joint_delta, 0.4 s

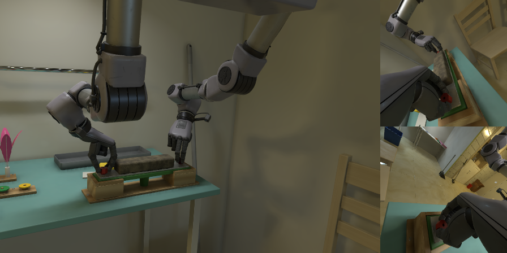R joints 25 -6 55 25 -107 -135, 416 -143 90, -1 9 -100, -75 66 6, 16, tips 14 31 124, 22 62 125, 5 63 125, -11 40 58, -27 39 53. L joints 4 -2 86 38 -81 -84, 415 141 90, 6 -5 -100, -18 98 -6, 17, tips 15 -31 124, 22 -63 126, 5 -62 125, -12 -40 58, -27 -39 53. Torso joints 631. Base. Camera -504 426 431, 82 -53 -20, -53 -84 7

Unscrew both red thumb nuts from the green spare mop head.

R615428243246505161485t504529488i499484494m500486494r500502498l500502498 L382420594305754828485t504476491i499515495m500512495r500498498l500498498
